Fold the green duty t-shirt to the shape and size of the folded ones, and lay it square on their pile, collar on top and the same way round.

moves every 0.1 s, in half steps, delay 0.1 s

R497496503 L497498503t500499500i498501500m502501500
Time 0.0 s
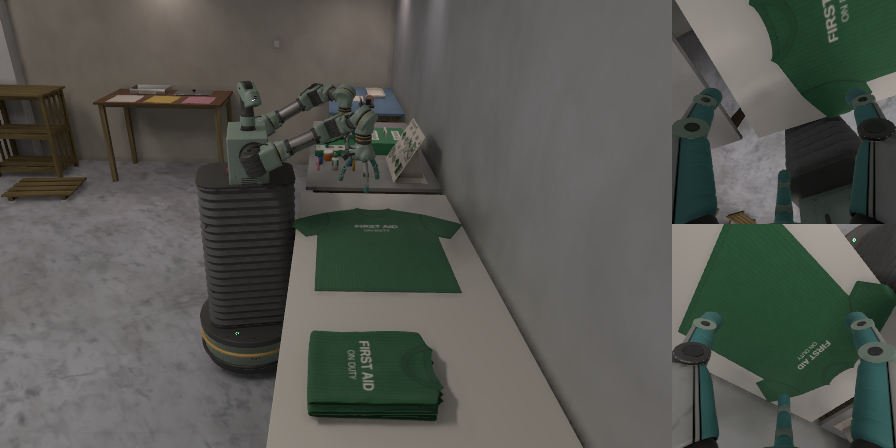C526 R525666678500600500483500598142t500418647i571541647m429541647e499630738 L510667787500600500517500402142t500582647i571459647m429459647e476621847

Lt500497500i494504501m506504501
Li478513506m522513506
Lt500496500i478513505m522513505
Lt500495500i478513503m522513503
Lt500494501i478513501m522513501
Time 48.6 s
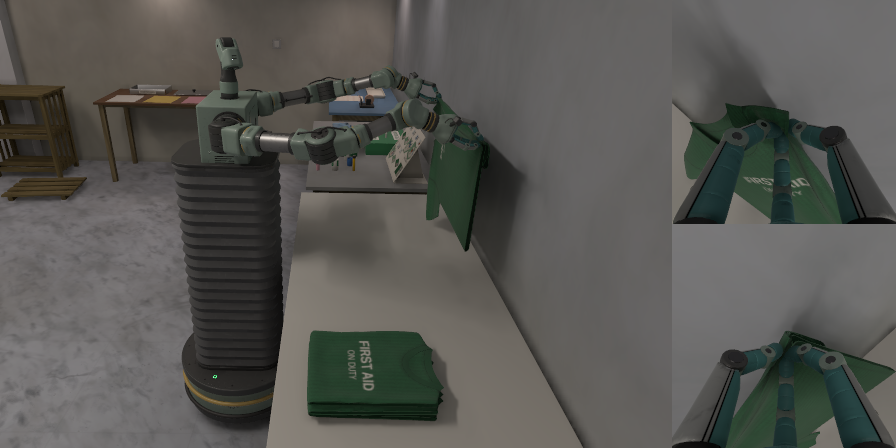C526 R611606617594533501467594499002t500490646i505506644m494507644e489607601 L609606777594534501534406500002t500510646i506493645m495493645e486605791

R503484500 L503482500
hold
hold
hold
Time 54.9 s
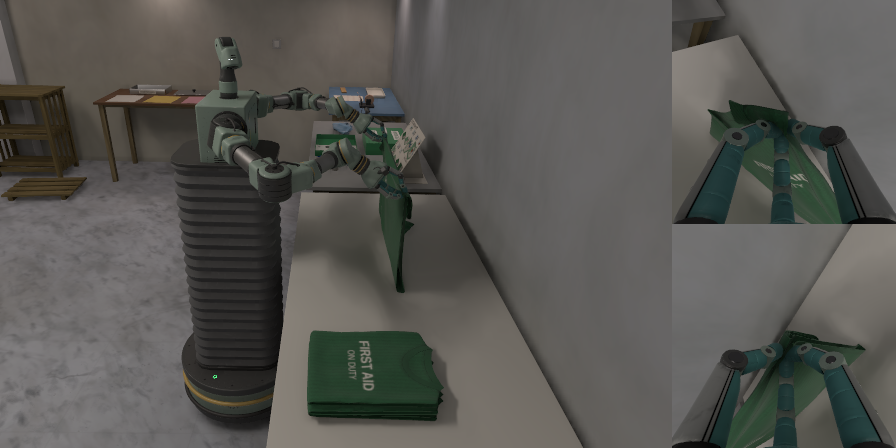C526 R553653616583556501444583499002t500490646i506507644m494507645e456625564 L551653776583556501556417501002t500510646i506493645m495493645e453624826

R460536501498500504500 L460536501501500504500
R463534501498500504500 L463532501
R467528500 L467530500500500503500
R473522500500500503500 L473522500500500503500
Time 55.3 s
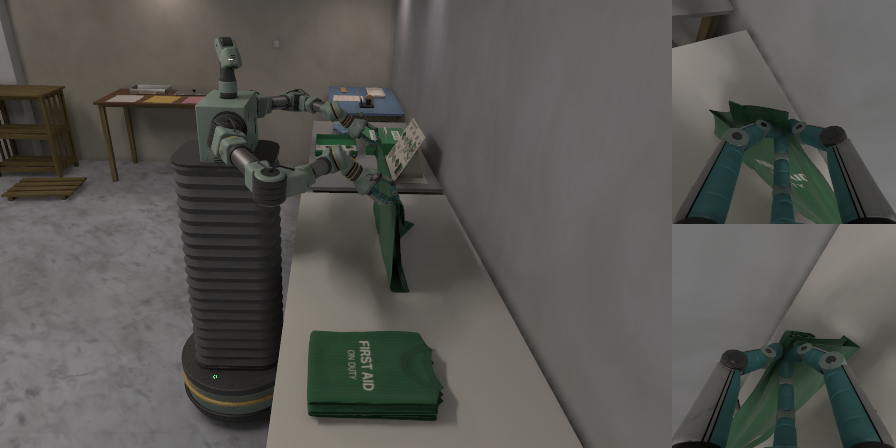C526 R548659616582558501442582499002t500490646i506507645m494507645e453627562 L545659776582558501558418501002t500510646i506493645m495493645e450625828

R479516500 L479516500
R486508499501500501500 L486508502
hold
L496500501
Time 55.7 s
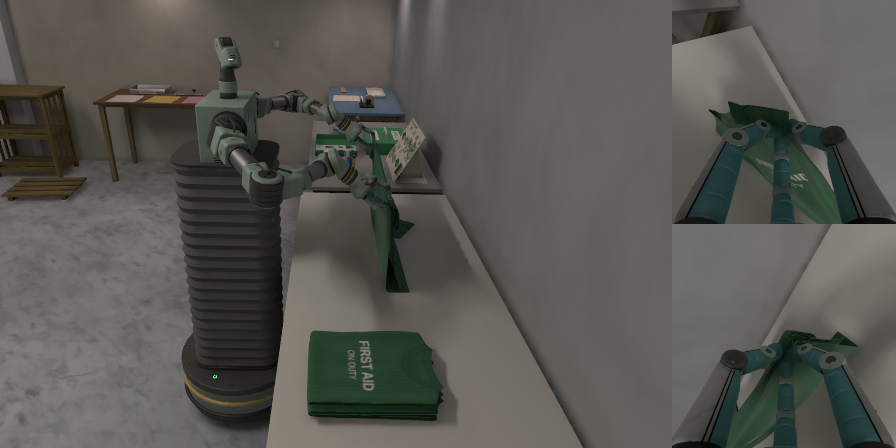C526 R545662616581558501442581499002t500490646i506507645m494507645e451628561 L542662776581559501559419501002t500510646i506493645m495493645e448626828

hold
hold
hold
hold
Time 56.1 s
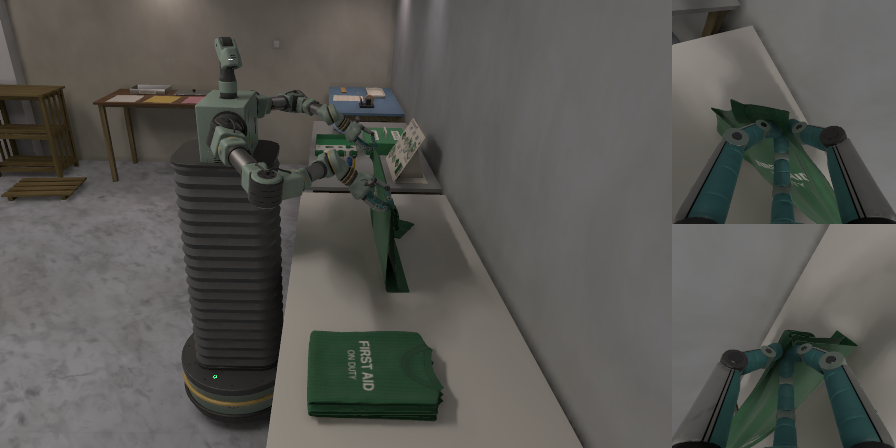C526 R545662616581559501441581499002t500490646i506507645m494507645e451628561 L542662776581559501559419501002t500510646i506493645m495493645e448626828

L497496500
hold
hold
hold
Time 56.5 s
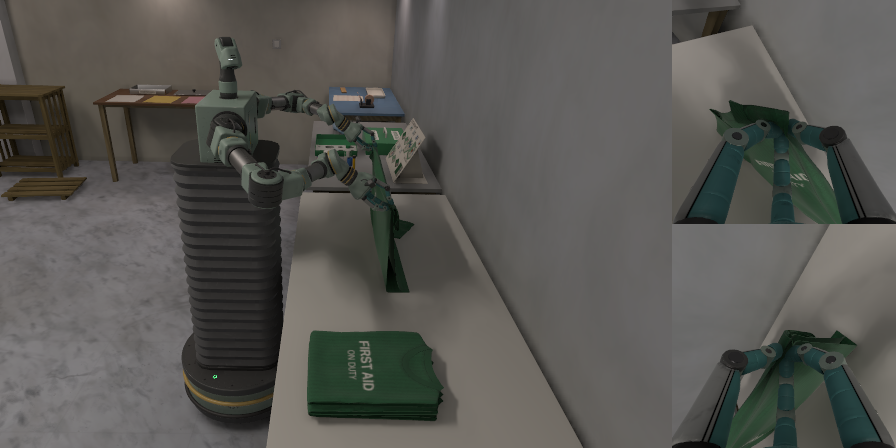C526 R545662616581559501441581499002t500490646i506507645m494507645e451628561 L542662776581559501559419501002t500510646i506493645m495493645e448626828

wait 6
R493502501 L493502501
R487506501 L487506501
R482514500 L482514500499500501500
R474518501500500503500 L476518500500500503500
R469524501 L467526500
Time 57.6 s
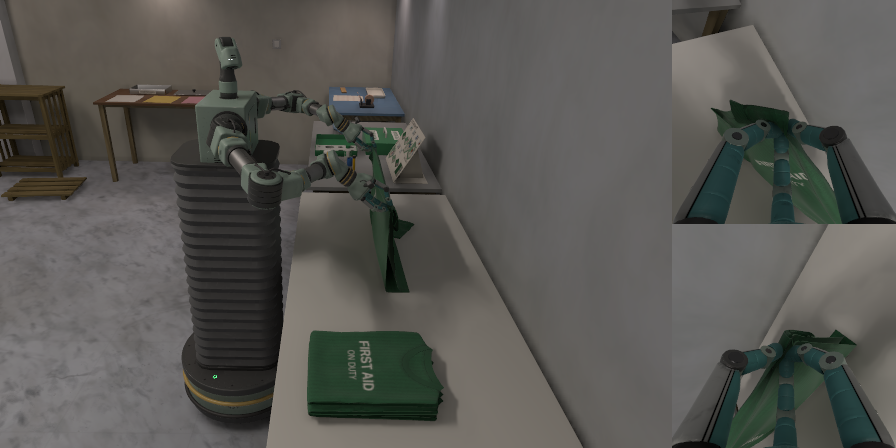C526 R543664616581559501441581499002t500490646i506507645m494507645e450629561 L541664776581559501559419501002t500510646i506493645m495493645e447627829

R463530501500500503500 L463530501500500503500
R459536499500500503500 L460534501500500503500
R459536499500500503500 L459536502500500503500
R459536499500500503500 L460536501500500503500
